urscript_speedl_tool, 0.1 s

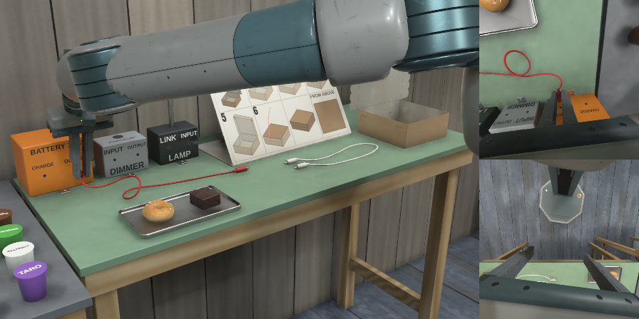R 287 189 980, 0 100 0, -90 0 -43, 128. L -361 467 1135, -17 96 24, -83 0 -56, 11. Base. Camera 522, -1 36 93, 100 2 0

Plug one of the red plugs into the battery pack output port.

speedl(in_tool([0.000, 0.000, 0.000, 0.00, 0.00, 0.00]), a=5) # right
rq_move(0) # right
speedl(in_tool([0.000, 0.000, 0.000, 0.00, 0.00, 0.00]), a=5) # left
rq_move(255) # left
set_base([0.000, 0.000, 0.00])
